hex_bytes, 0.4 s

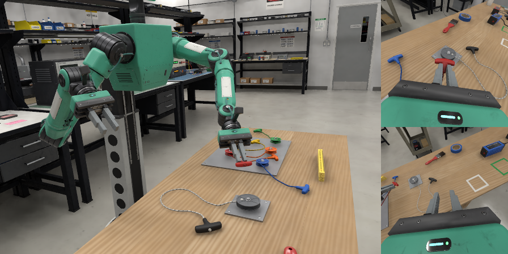R -237 210 762, 57 61 -55, -70 1 -72, 27. L 150 375 882, 11 51 -86, -99 1 -12, 10. Camera 477, -1 28 96, 100 5 0

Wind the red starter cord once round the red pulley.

800800800800800800C057D132E75398E80870FFFF
